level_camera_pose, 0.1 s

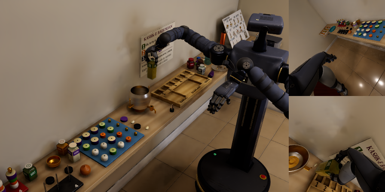R 60 889 1828, 10 99 14, -78 -1 63, 44, tips 15 17 124, 24 76 125, 7 76 125, -10 43 56, -22 42 51. L 366 824 1228, 0 100 0, 86 0 51, 96, tips 15 12 123, 21 -106 124, 4 -106 125, -13 -107 122, -28 -104 102. Base. Camera 1192, 1 53 85, 100 -1 0
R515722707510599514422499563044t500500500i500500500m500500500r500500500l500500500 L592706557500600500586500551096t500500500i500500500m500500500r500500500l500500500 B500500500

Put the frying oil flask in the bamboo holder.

R515722706510599514422499563029t503532491i498482496m499484496 L591706556500600500586500551096 B461500499
